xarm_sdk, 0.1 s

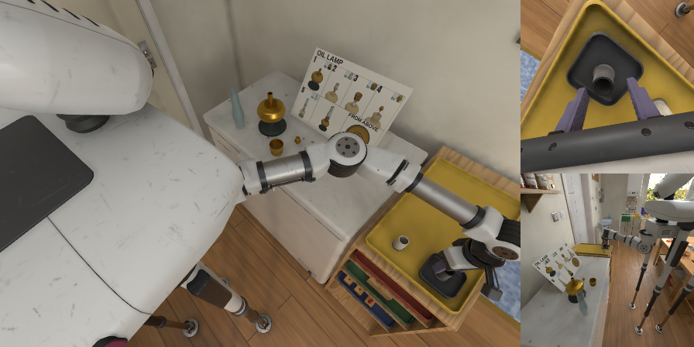R 549 -583 70, 0 0 -100, -64 76 0, 54. Base. Camera 131 -335 818, 40 42 -82, 62 -78 -9
arm.set_servo_cartesian([549.1, -583.4, 70.4, -179.9, 0.0, -139.8])
arm.set_gripper_position(417)
base.move(0.0, 0.0, 0.0)

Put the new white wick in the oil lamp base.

arm.set_servo_cartesian([557.0, -543.9, 92.4, -179.9, 0.0, -141.8])
